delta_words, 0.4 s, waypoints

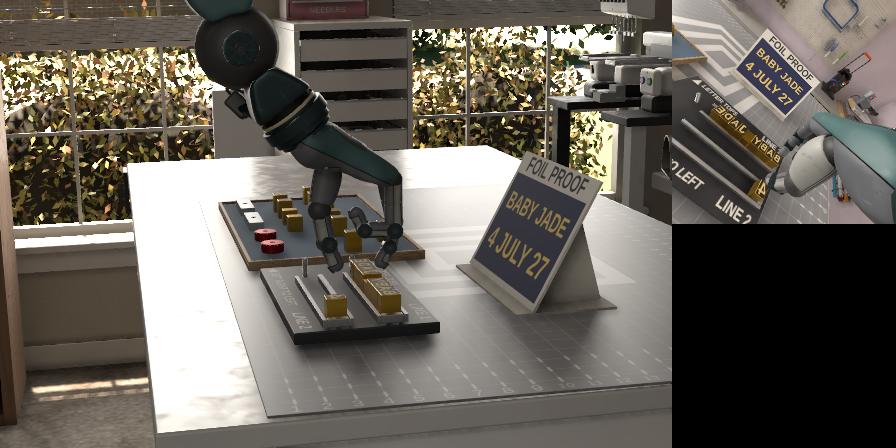R 17 268 1058, 0 100 0, 98 0 19, 17, tips 15 24 125, 15 69 125, 7 44 74. Base. Camera 348, 0 22 98, 100 2 0

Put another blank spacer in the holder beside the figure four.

R left 1 away 3 tipaway 0 open 1t500500500i501500500m500500500 B572500500
